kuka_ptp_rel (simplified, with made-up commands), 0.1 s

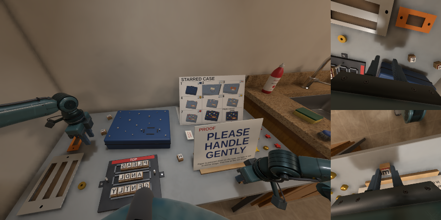R joints 74 97 -115 136 -131 54 51, 262 -362 25, 21 0 -98, -2 100 0, 27. L joints 94 48 -110 87 94 -73 -53, 511 285 99, 0 -1 -100, 100 -1 0, 35. Torso joints 409. Base. Camera 114 -13 548, 77 -12 -62, -16 -99 0

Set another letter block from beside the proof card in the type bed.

R: PTP_REL {A1 0.79, A2 1.91, A3 2.13, A4 1.66, A5 2.71, A6 1.86, A7 -2.57}
R: GRIP(0.4)
L: PTP_REL {A1 0.02, A2 0.09, A3 0.00, A4 0.11, A5 -0.03, A6 0.02, A7 0.02}
